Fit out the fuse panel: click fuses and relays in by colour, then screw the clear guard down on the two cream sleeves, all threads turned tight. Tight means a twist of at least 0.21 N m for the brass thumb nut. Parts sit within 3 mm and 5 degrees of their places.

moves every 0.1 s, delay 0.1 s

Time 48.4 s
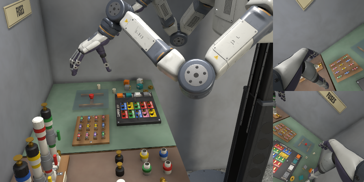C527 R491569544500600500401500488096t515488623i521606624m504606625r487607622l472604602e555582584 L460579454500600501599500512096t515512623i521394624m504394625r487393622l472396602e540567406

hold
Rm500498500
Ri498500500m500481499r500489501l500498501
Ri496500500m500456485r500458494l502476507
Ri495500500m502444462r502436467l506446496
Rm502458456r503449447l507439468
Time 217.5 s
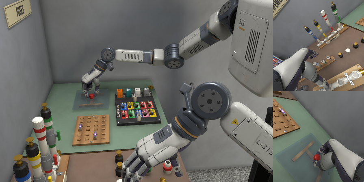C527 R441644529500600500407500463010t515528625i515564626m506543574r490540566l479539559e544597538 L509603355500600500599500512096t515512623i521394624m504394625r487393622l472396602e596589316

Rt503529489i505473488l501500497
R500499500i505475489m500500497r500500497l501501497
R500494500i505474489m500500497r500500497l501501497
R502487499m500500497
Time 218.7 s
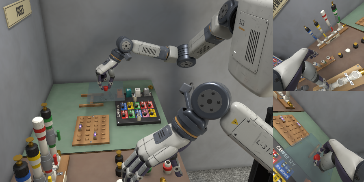C527 R464628518499600500407499463008t515530624i515562625m506544565r490541557l479541552e563600550 L509603355500600500599500512096t515512623i521394624m504394625r487393622l472396602e596589316

R562503470e546510504
R561508470e546510501
R552511474e541508500
R541512480e533506497
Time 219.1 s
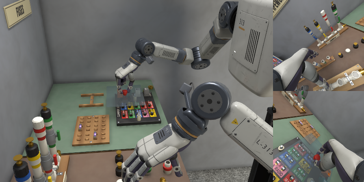C527 R488629507499600500407499463008t515530624i515562625m506545563r490542556l478542551e581604552 L509603355500600500599500512096t515512623i521394624m504394625r487393622l472396602e596589316

R523508489
hold
hold
R499500500
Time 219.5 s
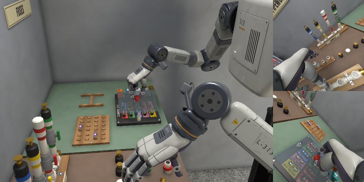C527 R499632502499600500407499463008t515530624i515562625m506545563r490542556l478542551e590606552 L509603355500600500599500512096t515512623i521394624m504394625r487393622l472396602e596589316

hold
R500500500499500499500
R499501501496500498500
R498502502496500498500
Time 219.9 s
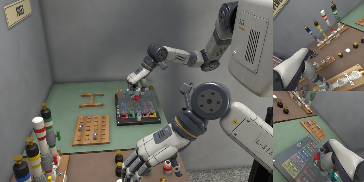C527 R499632502500600500407500463008t515530624i515562625m506545563r490542556l478542551e590606552 L509603355500600500599500512096t515512623i521394624m504394625r487393622l472396602e596589316

R499504501497500499500
R500506500
R501507500
R501509500
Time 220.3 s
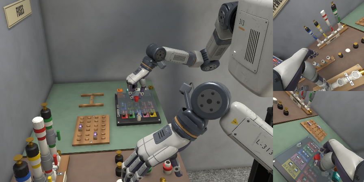C527 R498633502501600496407500463008t515530624i515562625m506545563r490542556l478542551e590605552 L509603355500600500599500512096t515512623i521394624m504394625r487393622l472396602e596589316

R499500500500500500500
R500500500
hold
hold
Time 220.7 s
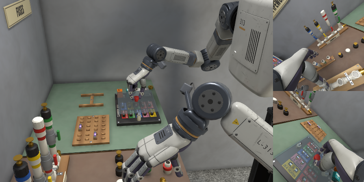C527 R498633502501600496407499463008t515530624i515562625m506545563r490542556l478542551e590605552 L509603355500600500599500512096t515512623i521394624m504394625r487393622l472396602e596589316

hold
hold
R500499500
R500498500
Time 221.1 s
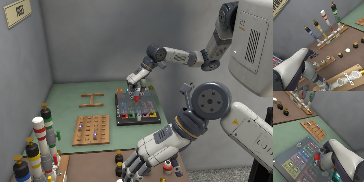C527 R499633502501600496407499463008t515530624i515562625m506545563r490542556l478542551e590605552 L509603355500600500599500512096t515512623i521394624m504394625r487393622l472396602e596589316

R500497500
R500496500
hold
hold
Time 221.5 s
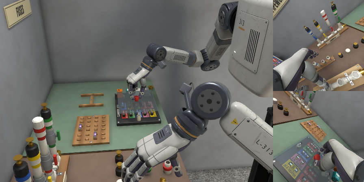C527 R499632502501600496407499463008t515530624i515562625m506545563r490542556l478542551e590605552 L509603355500600500599500512096t515512623i521394624m504394625r487393622l472396602e596589316

hold
hold
R499500500
R499501499
